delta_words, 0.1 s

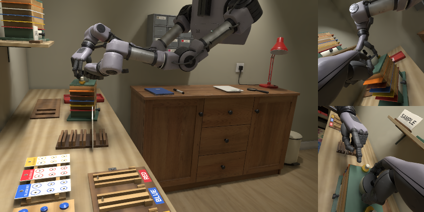R -360 190 1227, 1 100 0, -36 0 -93, 50, tips 15 11 124, 23 75 125, 5 76 125, -11 40 59, -27 38 54. L -284 207 1126, -34 84 42, 53 54 -65, 0, tips 32 -78 94, 26 -110 121, 5 -40 64, -11 -38 59, -27 -36 54. Base. Camera 396, 1 26 97, 100 -5 0

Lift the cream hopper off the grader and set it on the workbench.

R up 17 away 1 cw 1 close 14t501515499i499491498m500493498r500501498l500501498 L right 0t500500500i500500500m500500501r500500500l500500500
